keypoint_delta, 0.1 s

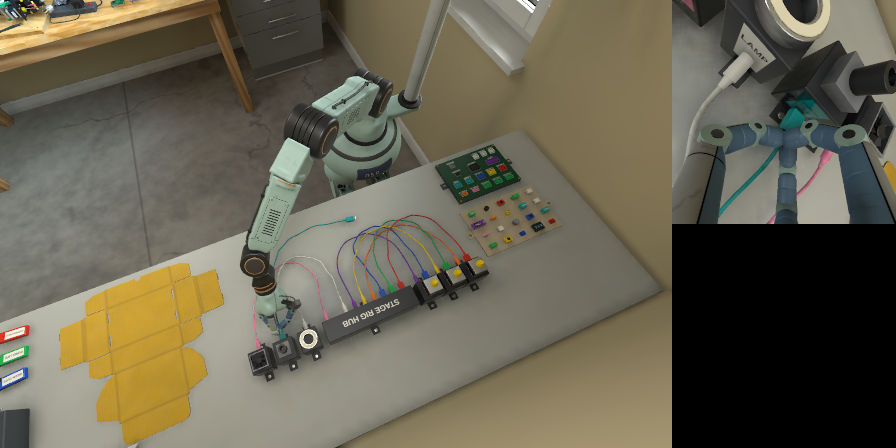R -206 978 142, 14 80 -58, -81 -25 -54, 0, tips 0 -8 133, 6 3 132, -6 8 136. Base. Camera 1019, -4 90 44, 100 4 0

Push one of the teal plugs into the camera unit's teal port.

R504501493513504507489497491t500518485i480488480m523482473 B500500500
